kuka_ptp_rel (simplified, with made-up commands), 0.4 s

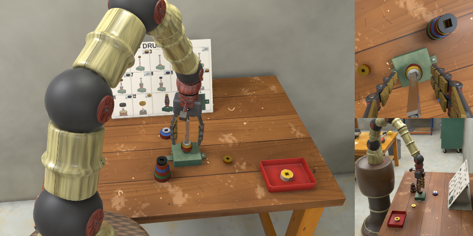R joints 18 23 33 88 0 36 -16, 584 -174 897, 0 0 -100, 3 100 0, 72. Torso joints 256. Camera -368 -258 1783, 76 10 -64, 13 -99 1

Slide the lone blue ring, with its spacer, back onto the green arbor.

PTP_REL {A1 -0.04, A2 -5.70, A3 -3.37, A4 1.37, A5 -0.02, A6 7.72, A7 0.07}
